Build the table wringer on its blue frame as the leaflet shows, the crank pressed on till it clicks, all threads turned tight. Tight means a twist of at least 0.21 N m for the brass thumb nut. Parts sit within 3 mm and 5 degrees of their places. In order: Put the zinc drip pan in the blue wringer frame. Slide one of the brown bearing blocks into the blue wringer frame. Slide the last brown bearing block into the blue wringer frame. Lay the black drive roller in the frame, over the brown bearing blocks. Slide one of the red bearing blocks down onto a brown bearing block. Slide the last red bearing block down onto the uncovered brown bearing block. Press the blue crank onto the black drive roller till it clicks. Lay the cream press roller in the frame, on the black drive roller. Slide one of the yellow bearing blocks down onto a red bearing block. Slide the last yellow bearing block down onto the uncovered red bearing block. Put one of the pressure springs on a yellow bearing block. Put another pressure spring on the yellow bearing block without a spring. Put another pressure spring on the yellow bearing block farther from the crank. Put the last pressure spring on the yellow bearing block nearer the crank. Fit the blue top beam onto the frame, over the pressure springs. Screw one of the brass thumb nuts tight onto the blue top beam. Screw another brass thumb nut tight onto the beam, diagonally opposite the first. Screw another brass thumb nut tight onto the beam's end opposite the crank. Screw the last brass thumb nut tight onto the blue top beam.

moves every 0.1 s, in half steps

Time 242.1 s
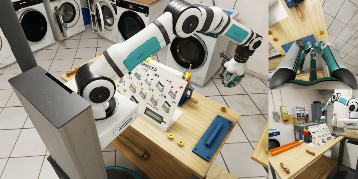C542 R620661444494600505590508457013t500486647i513495647m508511647r491512648l486495646e535558406

R403440571503470505500
R402444571502468504500
R403446571503466501500
R409452572505464497500
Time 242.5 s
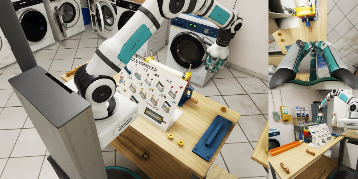C542 R597647462491599504598510483013t500486647i513495647m508511647r491512648l486495646e522544410

R415464571505460493500
R427482565504456487500i485508490m492487491
R444500557503458483500
R463514538503470487500
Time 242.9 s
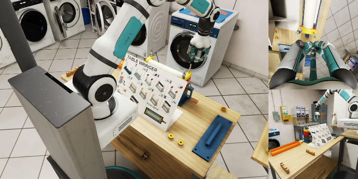C542 R581642476499600505599501514013t500486647i513496647m508511647r491512648l486495646e511537414

R480520519502484495500
R495514503501494497500
R499504498502498499500
hold
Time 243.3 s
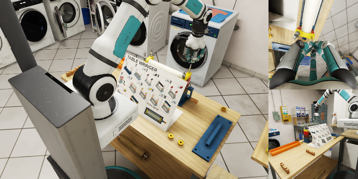C542 R579646479501600506598498522013t500486647i513496647m508511647r491512648l486495646e510537415

hold
hold
hold
R503500496
hold
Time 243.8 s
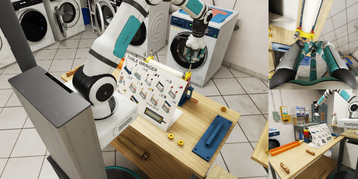C542 R579646479501600506598498522013t500486647i513496647m508511647r491512648l486495646e510537415

hold
hold
R500502496
R500508496
R500514496
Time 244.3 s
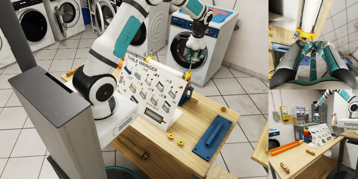C542 R579647479501600506598498522013t500486647i513496647m508511647r491512648l486495646e510538415

R499516498
R499516498
R498516496
R498510496
